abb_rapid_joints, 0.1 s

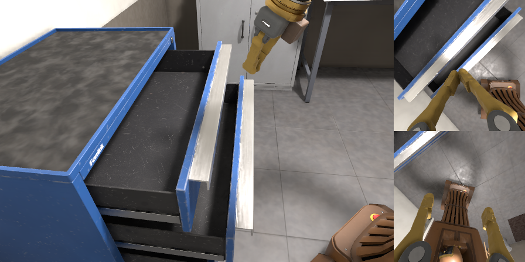R joints 119 1 87 76 118 94 -105, 426 63 996, 0 0 -100, 0 -100 0, 100. L joints 158 7 -21 116 12 -16 -20, 461 406 901, 38 13 -91, 23 -97 -4, 0. Torso joints 250. Camera 116 772 1137, 65 -42 -63, -58 -81 -6
T_ROB_R: MoveAbsJ [119.1,1.0,86.6,75.6,117.9,94.4,-105.2], vmax, fine, tool0;
T_ROB_R: g_MoveTo 100.0;
T_ROB_L: MoveAbsJ [158.2,7.1,-21.5,116.3,11.7,-16.4,-19.6], vmax, fine, tool0;
T_ROB_L: g_MoveTo 0.0;
Set_torso [250.3];

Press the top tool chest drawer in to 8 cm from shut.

T_ROB_R: MoveAbsJ [119.1,1.0,86.6,75.5,117.9,94.4,-105.2], vmax, fine, tool0;
T_ROB_L: MoveAbsJ [149.6,7.4,-14.9,119.0,16.6,4.6,-14.8], vmax, fine, tool0;
